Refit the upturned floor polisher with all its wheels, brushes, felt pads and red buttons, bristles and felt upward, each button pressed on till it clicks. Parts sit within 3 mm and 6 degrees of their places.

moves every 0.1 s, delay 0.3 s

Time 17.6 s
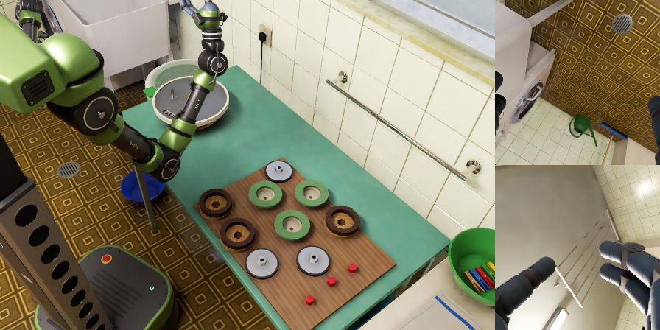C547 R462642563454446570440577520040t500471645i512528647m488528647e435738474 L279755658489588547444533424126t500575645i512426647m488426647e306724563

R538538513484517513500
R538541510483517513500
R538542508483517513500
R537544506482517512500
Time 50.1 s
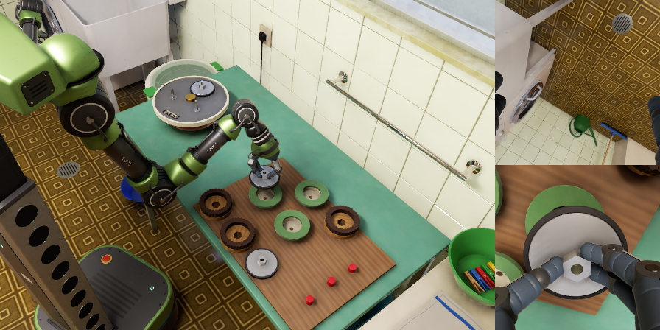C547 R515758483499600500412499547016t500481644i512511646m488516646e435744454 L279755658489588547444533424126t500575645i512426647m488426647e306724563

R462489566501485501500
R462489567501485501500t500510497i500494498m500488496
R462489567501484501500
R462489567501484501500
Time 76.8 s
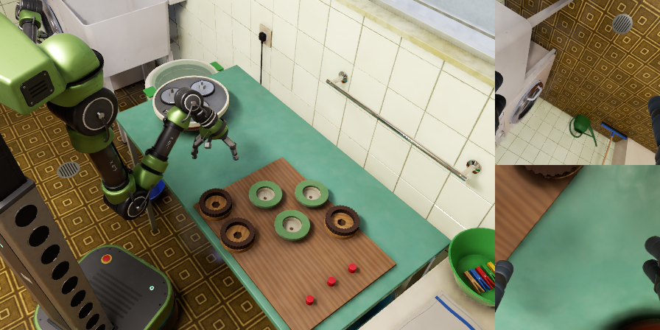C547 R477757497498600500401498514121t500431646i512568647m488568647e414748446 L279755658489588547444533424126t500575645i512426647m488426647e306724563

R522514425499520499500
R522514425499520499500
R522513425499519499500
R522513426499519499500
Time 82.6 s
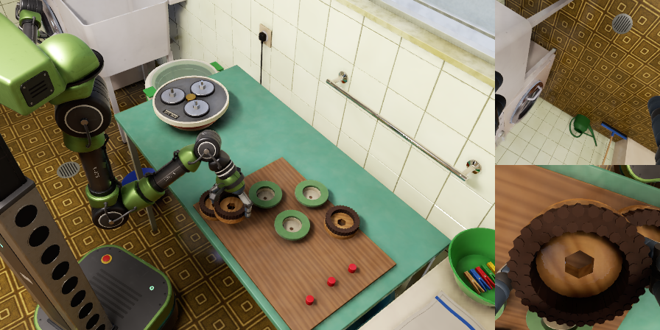C547 R490764455500600499414501551101t500442645i512559647m488560647e403748439 L279755658489588547444533424126t500575645i512426647m488426647e307724563

R477486572501481500500
R477486572501481500500
R477486572501481501500
R477486572501481501500
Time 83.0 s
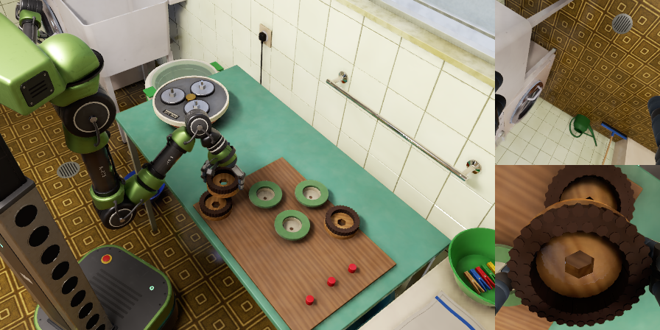C547 R483760477500600499406500533101t500442645i512559647m488560647e407748439 L279755658489588547444533424126t500575645i512426647m488426647e307724563

R478486572501481501500
R478486572501481501500
R478486572501481501500
R478485572501481500500
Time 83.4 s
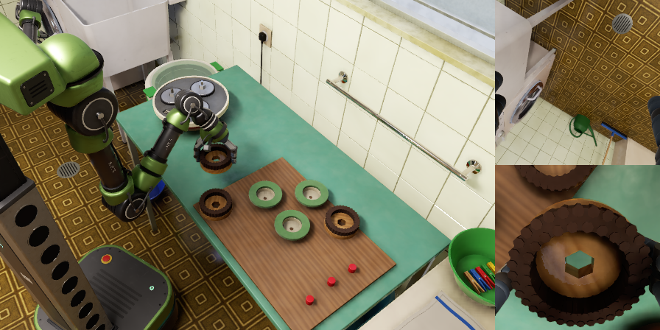C547 R477756496500600499401500517101t500442645i512559647m488560647e413748446 L279755658489588547444533424126t500575645i512426647m488426647e307724563

R478485571501481500500
R478485570501480500500
R478486569501480500500
R479488567501481501500
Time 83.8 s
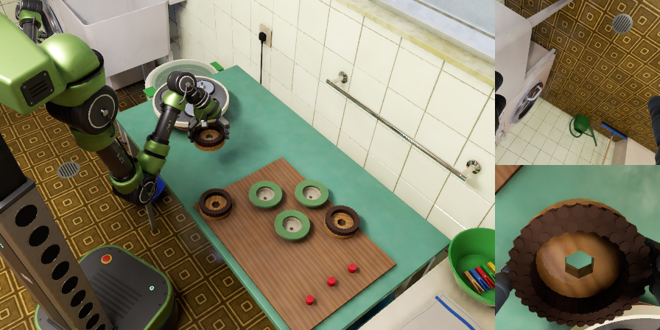C547 R471753518500600499400500497101t500442645i512559647m488560647e419746459 L279755658489588547444533424126t500575645i512426647m488426647e307724563

R479490566501482501500
R479492567501483501500
R479496567501483500500
R482504559501485500500
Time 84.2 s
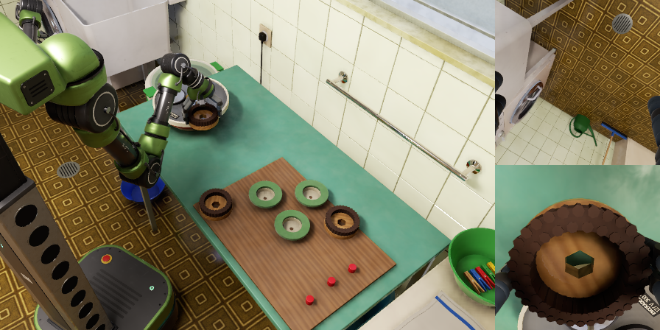C547 R464748543500600499404500474101t500442645i512559647m488560647e421742472 L279755658489588547444533424126t500575645i512426647m488426647e306724563

R485512547501488500500
R491517530501492500500
R495518515
R499514504
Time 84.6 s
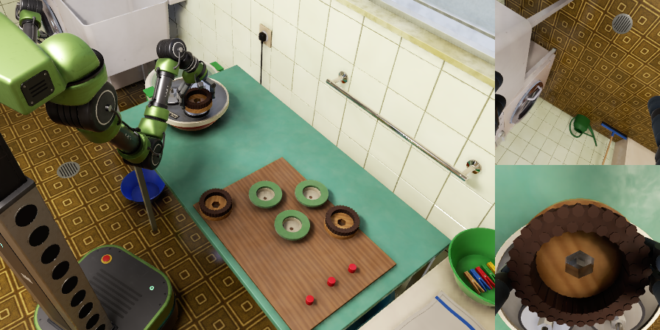C547 R457747563500600499410499457101t500442645i512559647m488560647e422736485 L279755658489588547444533424126t500575645i512426647m488426647e307724563

R500508500
hold
hold
hold
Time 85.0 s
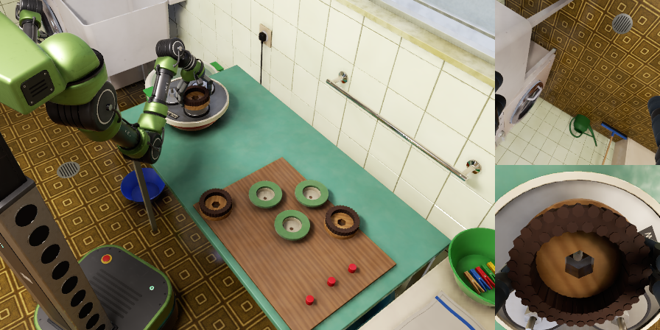C547 R455752571500600500413500451101t500442645i512559647m488560647e421735488 L279755658489588547444533424126t500575645i512426647m488426647e307724563

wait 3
R500498498
hold
R500498498
hold
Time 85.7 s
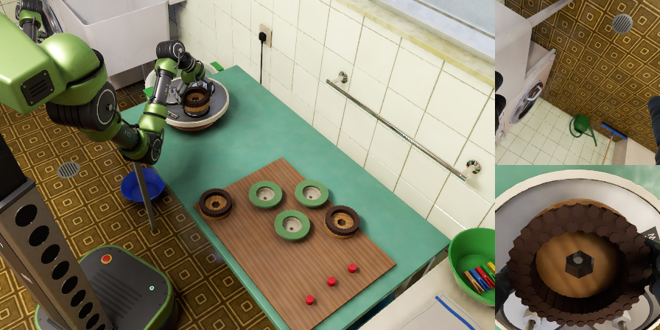C547 R455753571500600500413500451101t500442645i512559647m488560647e421735487 L279755658489588547444533424126t500575645i512426647m488426647e307724563

hold
R501500498500501500500
R501502498
R501504499
R501506499
R501506499
R501507498
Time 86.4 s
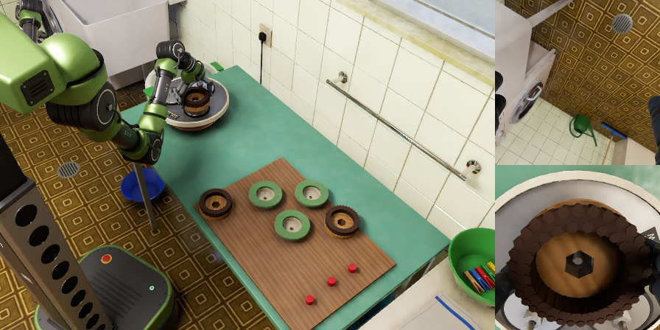C547 R455753571500600500413500451101t500442645i512559647m488560647e421735487 L279755658489588547444533424126t500575645i512426647m488426647e307724563

R500508498
R500509498
R500509499
R500509499
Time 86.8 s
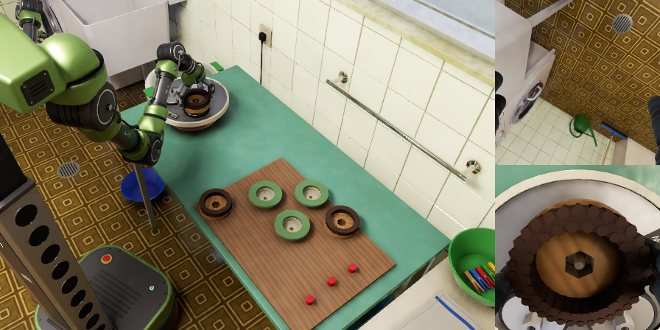C547 R455756571500600500413500451101t500442645i512559647m488560647e421736486 L279755658489588547444533424126t500575645i512426647m488426647e307724563

hold
hold
hold
hold
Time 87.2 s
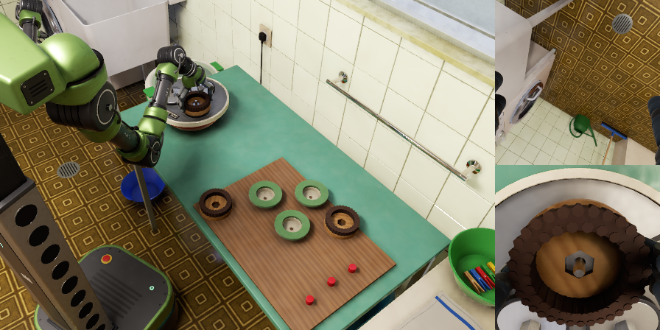C547 R455759571500600500413500451101t500442645i512559647m488560647e420736485 L279755658489588547444533424126t500575645i512426647m488426647e307724563

Rt500517501i500485501m500485501
Rt500506501i500495501m500495501
Rt500499500i500501500m500501500
Rt500498500i500502500m500502500
Rt500497500i500503500m500503500
Rt500496500i500504500m500504500
Rt500490500i500508500m500508500
Rt500492500i500506500m500504500
Rt500495500m500502500
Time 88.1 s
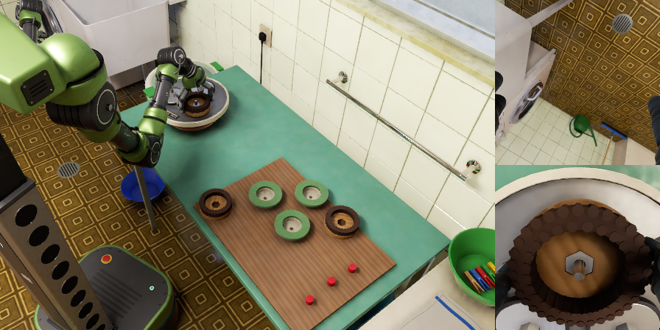C547 R455759571500600500413500451106t500439645i512562647m488563647e420736485 L279755658489588547444533424126t500575645i512426647m488426647e307724563

hold
hold
R500494498
R500486498
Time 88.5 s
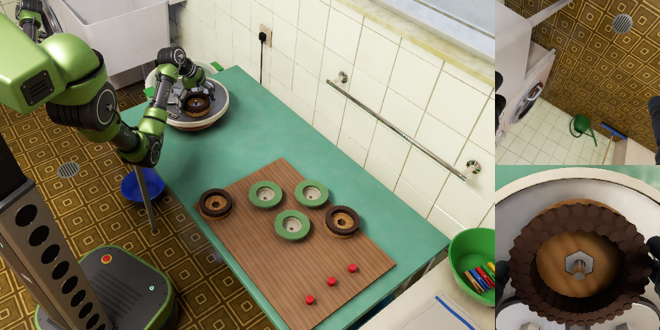C547 R455759571500600500413500451122t500430645i512569647m488569647e420736485 L279755658489588547444533424126t500575645i512426647m488426647e307724563

R501471496
R502461491500501500500
R506464473500506500500
R510475453500511500500
R514488435500514500500
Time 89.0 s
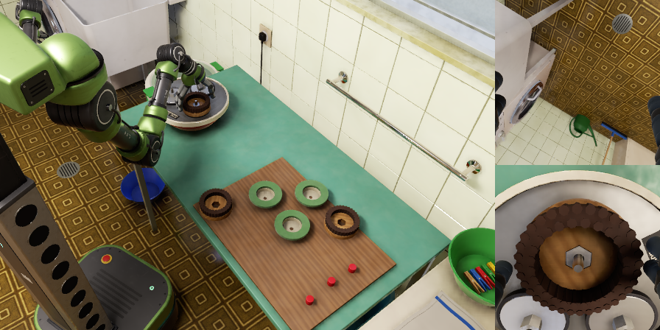C547 R455755571500600500413500452122t500430645i512569647m488569647e420736486 L279755658489588547444533424126t500575645i512426647m488426647e307724563

R516496426500516500500
R517501422500515500500
R516506421500515500500
R516510422499516500500
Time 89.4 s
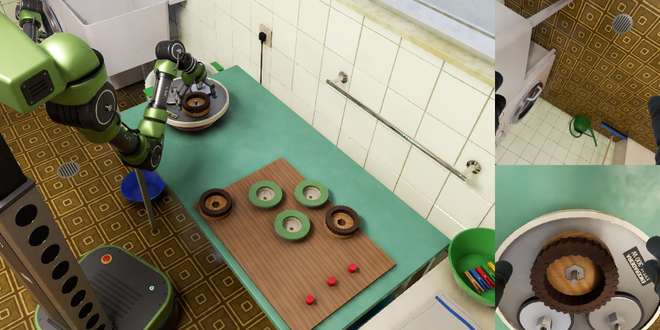C547 R457747561500600500409500459122t500430645i512569647m488569647e421737483 L279755658489588547444533424126t500575645i512426647m488426647e307724563

R516514422499518500500
R516517423499518500500
R516520423499518500500
R516521424500517500500
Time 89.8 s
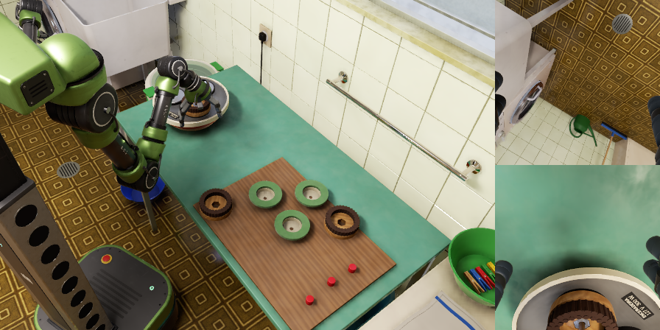C547 R463749534500600501403500476122t500430645i512569647m488569647e420744468 L279755658489588547444533424126t500575645i512426647m488426647e307724563

R516522424500516500500
R515522424499516500500
R515522424499516500500
R515522425499516500500
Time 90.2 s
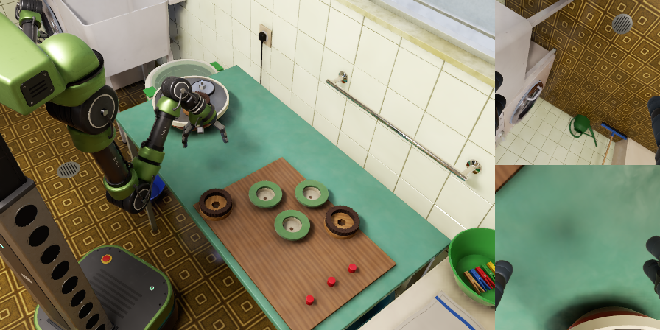C547 R468755511500600501400500495122t500430645i512569647m488569647e415747451 L279755658489588547444533424126t500575645i512426647m488426647e306724563

R516522425499516500500
R515521429500515500500
R513519436500514500500
R510515449500511499500
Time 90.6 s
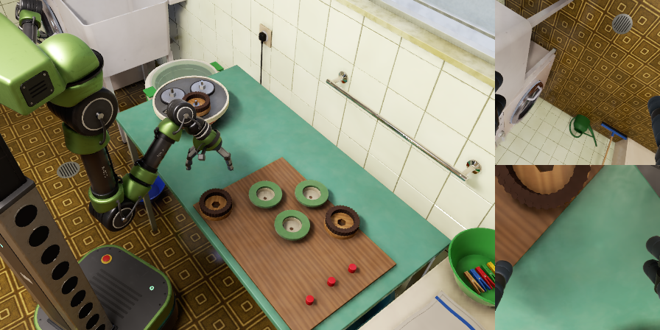C547 R472761489500600501401499512122t500430645i512569647m488569647e405748437 L279755658489588547444533424126t500575645i512426647m488426647e306724563

R507511464499508499500
R505506478
hold
hold
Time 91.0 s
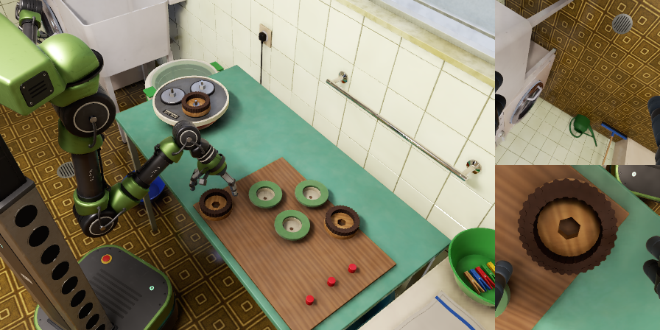C547 R476767470499600501403499526122t500430645i512569647m488569647e395747431 L279755658489588547444533424126t500575645i512426647m488426647e307724563

hold
hold
hold
hold
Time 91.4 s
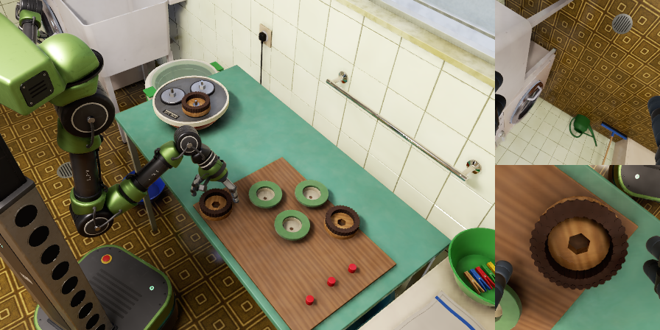C547 R477768466500600500404500528122t500430645i512569647m488569647e392746431 L279755658489588547444533424126t500575645i512426647m488426647e307724563

R500501499
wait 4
R500506499
R499514499t500501500
R499525500t500506502i500496501m500496501
R500532500t500504500i500497500m500497500
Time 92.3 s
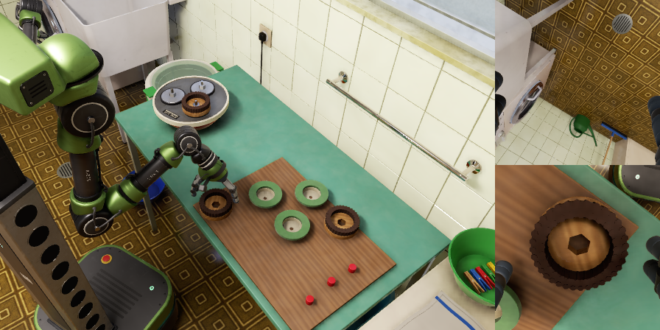C547 R477768466500600500404500528122t500430645i512569647m488569647e392746431 L279755658489588547444533424126t500575645i512426647m488426647e307724563

R500532500t500505500i500495500m500495500
R500526499m500496499
R500516499t500504500i500496500m500496500
Rt500504500i500496500m500495500
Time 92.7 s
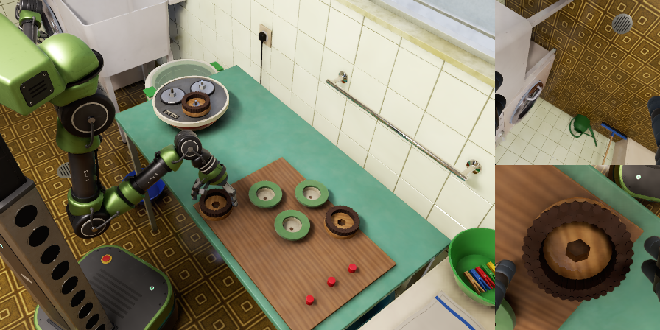C547 R477774467500600500404500528116t500434646i512567647m488566647e390746430 L279755658489588547444533424126t500575645i512426647m488426647e307724563

R500503499t500504500i500496500m500495500
Rt500504500i500496500m500495500
Rt500504501m500497501
Rt500513502i500491502m500491502
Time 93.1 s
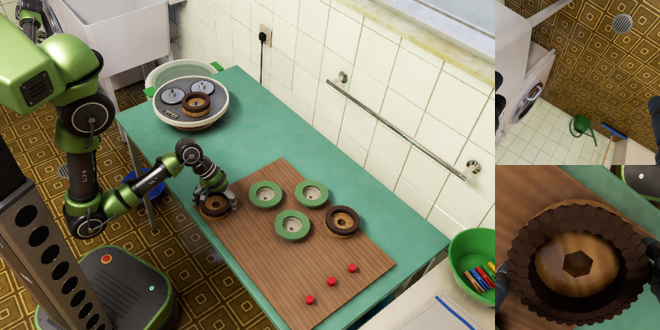C547 R477781467500600500404500528107t500438646i512562647m488561647e388745428 L279755658489588547444533424126t500575645i512426647m488426647e307724563

Rt500523501i500484502m500483502
Rt500524501i500482502m500481502
Rt500524500i500480501m500479501
hold
R501496498
R501489498
R501478498
R500470499
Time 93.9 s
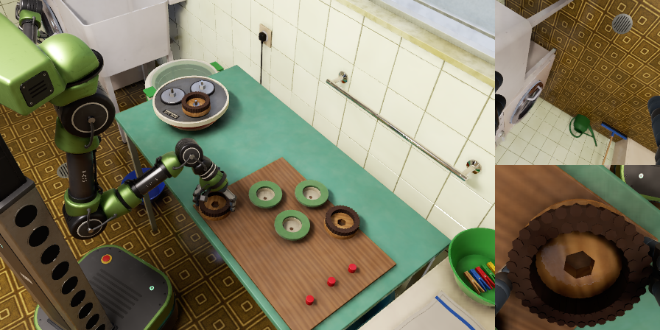C547 R477781467500600500404500528101t500442646i512560647m488559647e388745428 L279755658489588547444533424126t500575645i512426647m488426647e307724563

R500469499
R499474499
hold
R500491499
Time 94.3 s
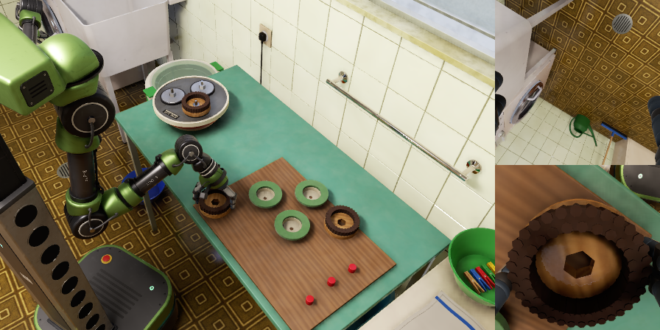C547 R477776467500600500404500528101t500442646i512560647m488559647e389745429 L279755658489588547444533424126t500575645i512426647m488426647e307724563

hold
hold
hold
hold
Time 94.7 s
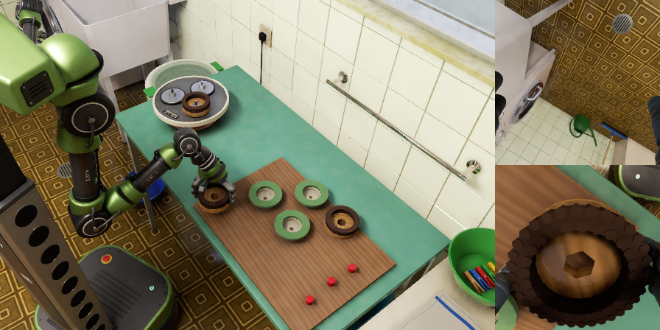C547 R477770467500600500404500528101t500442646i512560647m488559647e391746430 L279755658489588547444533424126t500575645i512426647m488426647e307724563

R498498504500499500500
R496495511500497500500
R491491524500494500500
R485486538501491500500
R480482551501489500500
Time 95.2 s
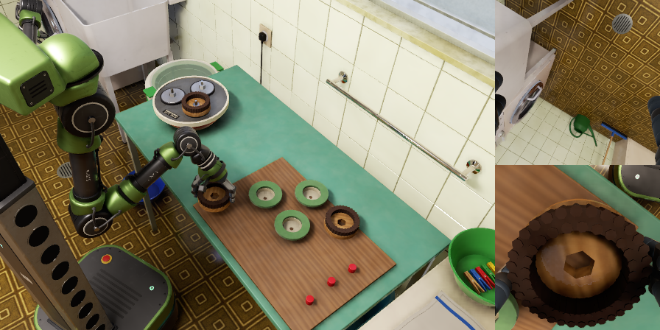C547 R477769467500600500404500528101t500442646i512560647m488559647e391746430 L279755658489588547444533424126t500575645i512426647m488426647e307724563

R476479560501487500500
R474477565500485501500
R473476567500485501500
R473476568500484501500
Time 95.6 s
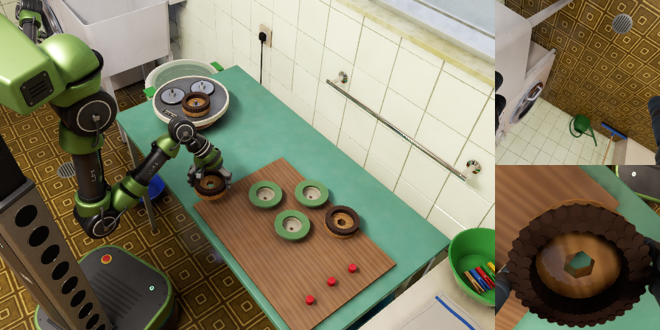C547 R472765479501600500402501519101t500442646i512560647m488559647e396747430 L279755658489588547444533424126t500575645i512426647m488426647e307724563

R473476569501484501500
R473476569501484501500
R473476569501484501500
R473476568501484500500
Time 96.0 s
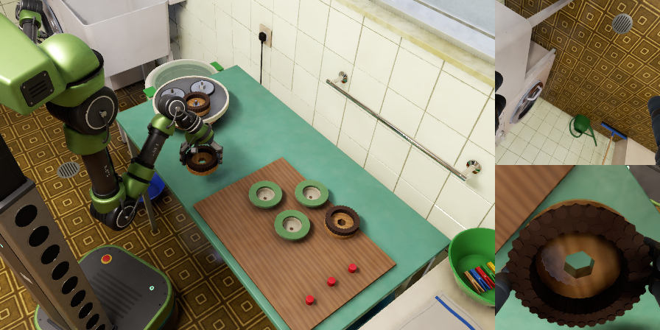C547 R465758500500600499400500503101t500442646i512560647m488559647e406748437 L279755658489588547444533424126t500575645i512426647m488426647e307724563

R472477568501484500500
R472479569501484500500
R472482570501484501500
R472486570501484501500
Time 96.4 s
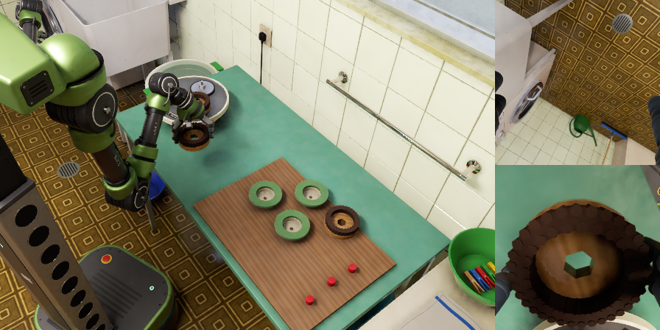C547 R457752521500600500401500486101t500442646i512560647m488559647e413747452 L279755658489588547444533424126t500575645i512426647m488426647e307724563

R472489571501484501500
R472493571501484500500
R472495571501484500500
R472497571501483500500
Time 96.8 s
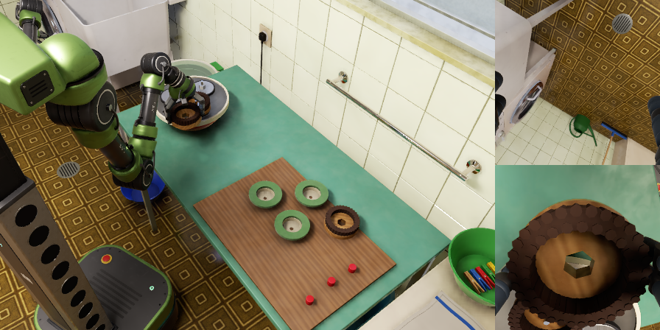C547 R448747543500600500405500470101t500442646i512560647m488559647e416744469 L279755658489588547444533424126t500575645i512426647m488426647e307724563

R472498571501483500500
R473498571501483500500
R473500569501484500500
R478508556501487500500
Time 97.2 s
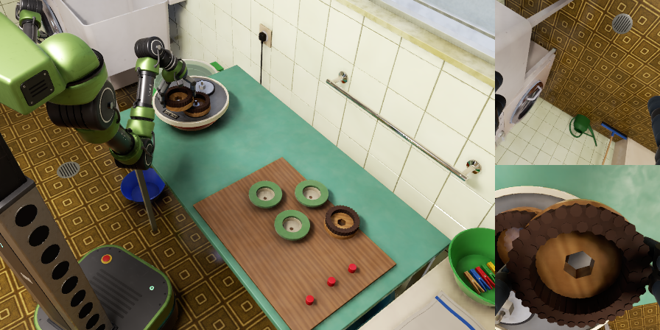C547 R440745565500600500411500454101t500442646i512560647m488559647e415738483 L279755658489588547444533424126t500575645i512426647m488426647e307724563

R484517541501491501500
R491522523501494501500
R497521511
R499515503
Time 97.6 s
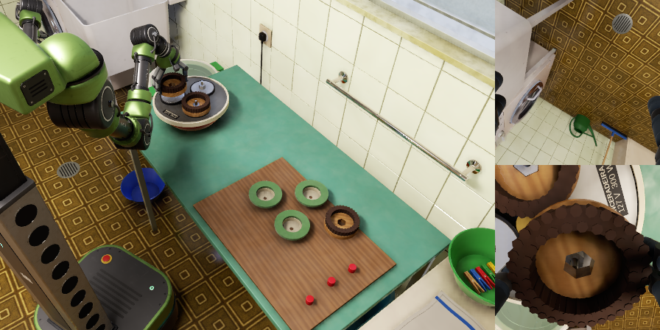C547 R432746585500600499420500440101t500442646i512560647m488559647e413730497 L279755658489588547444533424126t500575645i512426647m488426647e307724563

R500508500501500500500
hold
hold
R501499498
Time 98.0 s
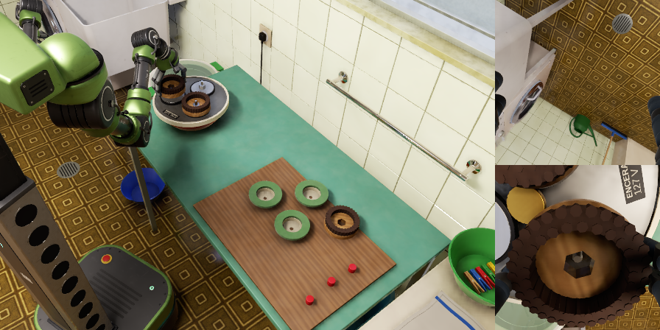C547 R430753590500600500422499437101t500442646i512560647m488559647e412728498 L279755658489588547444533424126t500575645i512426647m488426647e307724563

R501499498
hold
hold
hold
R501498498
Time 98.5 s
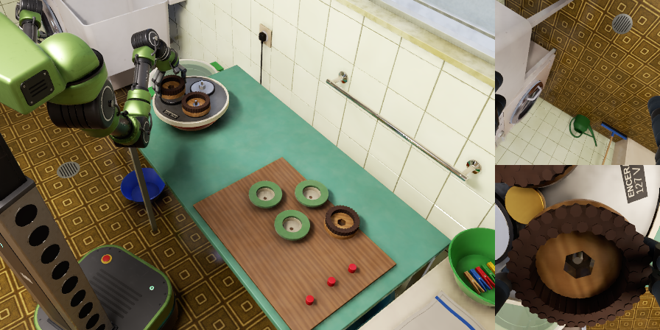C547 R430753590500600500422500438101t500442646i512560647m488559647e412729498 L279755658489588547444533424126t500575645i512426647m488426647e307724563

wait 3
R500499499500498500500
R500500499500497500500
R500502500500496500500
R501504499
R501506499
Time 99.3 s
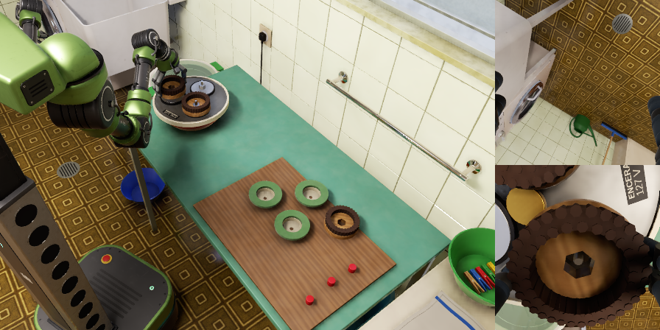C547 R430753590500600500422500437101t500442646i512560647m488559647e412729498 L279755658489588547444533424126t500575645i512426647m488426647e307724563

R501507499
R500508499
R500510499
R500511498
